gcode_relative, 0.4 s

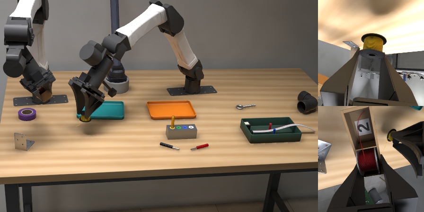R 316 -302 152, 5 48 -87, -31 84 45, 32. L 325 -178 78, 33 -58 -75, 87 50 0, 38. Camera 1869 -407 933, -84 27 -46, 27 96 7

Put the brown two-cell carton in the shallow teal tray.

T1 G91 G1 X-13.1 Y25.1 Z-0.9 A-0.2 B-0.2 C1.5 S30.5
T2 G91 G1 X-56.9 Y-0.3 Z56.4 A-11.2 B-9.8 C-6.1 S35.3
